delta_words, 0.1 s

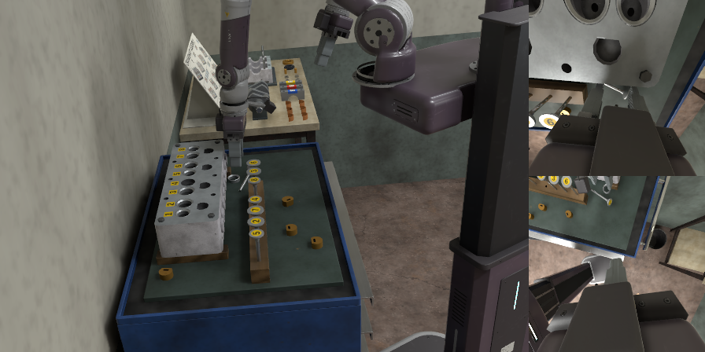R 111 463 1430, -36 92 -18, -45 0 89, 0. L -122 655 1296, -6 100 0, 5 0 100, 45. Base. Camera 736, -4 48 87, 100 8 0

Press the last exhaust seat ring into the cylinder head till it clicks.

R right 0 L right 1 down 22 tipaway 0 B500500500
